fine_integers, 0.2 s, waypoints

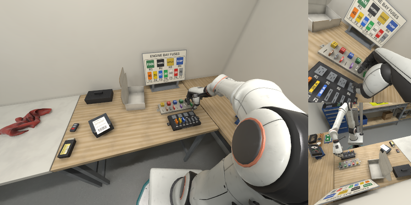R 551 -90 108, -1 0 -100, 97 25 -1, 22, tips 21 37 176, 22 97 178, 9 63 101, -14 58 89, -31 56 82. Base. Camera 23 159 641, 72 2 -69, 3 -100 0
55146,-8982,10824,-19242,-24721,120,2178,2115,3673,17634,2194,9668,17792,916,6294,10112,-1441,5792,8938,-3106,5575,8198,0,0,0

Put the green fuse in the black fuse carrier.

59641,-11746,10653,-19251,-24833,17,2174,2122,3630,17638,2178,9705,17788,916,6294,10412,-1441,5792,9238,-3006,5575,8398,-4,0,0
